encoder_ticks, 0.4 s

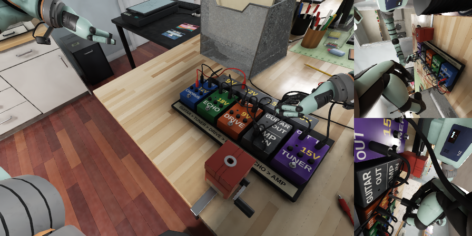R joints 88 47 -70 67 -54 88 -3, 575 -30 139, 27 81 -52, -95 31 -1, 3, tips 15 26 91, 16 45 92, 5 38 52. L joints 135 114 -115 89 -47 84 24, 498 426 300, 73 -23 -64, 30 96 -1, 20, tips 13 -17 91, 14 -62 92, 5 -37 62. Torso joints 164. Base. Head 28 38. Camera 189 41 483, 53 36 -76, 45 -89 -11
3050,2580,1252,2815,1428,3053,2008,3,15,26,91,16,45,92,5,38,52,3581,3341,741,3061,1512,3006,2321,20,13,-17,91,14,-62,92,5,-37,62,164,0,0,2048,2362,2483

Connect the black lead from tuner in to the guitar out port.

3031,2569,1248,2807,1424,3044,1992,0,17,42,83,20,29,81,5,38,52,3581,3341,741,3061,1512,3006,2321,19,13,-17,91,14,-62,92,5,-37,63,164,0,0,2048,2362,2483
